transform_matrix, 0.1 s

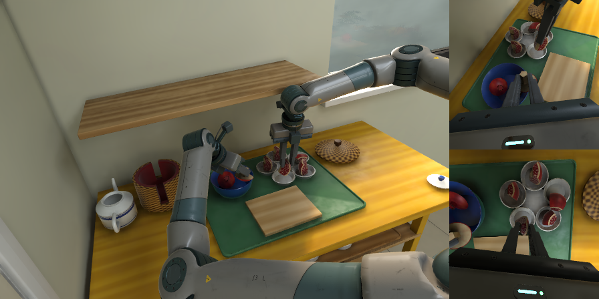R 686 -63 97, 16 -5 -99, -43 -90 -3, 24. L 720 104 121, 17 -63 -76, -96 -27 2, 18. Base. Camera 85 535 697, 73 -43 -53, -55 -83 -10
right matrix: 0.890 -0.427 0.163 0.686 -0.425 -0.904 -0.048 -0.063 0.168 -0.026 -0.985 0.097; gripper: 0.024
left matrix: 0.218 -0.962 0.167 0.720 -0.727 -0.274 -0.629 0.104 0.651 0.016 -0.759 0.121; gripper: 0.018
base: 0.000 0.000 0.000

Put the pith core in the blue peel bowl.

right matrix: 0.889 -0.427 0.165 0.686 -0.425 -0.904 -0.048 -0.063 0.169 -0.027 -0.985 0.097; gripper: 0.021
left matrix: 0.302 -0.920 0.250 0.754 -0.712 -0.392 -0.582 0.116 0.634 -0.002 -0.774 0.118; gripper: 0.013
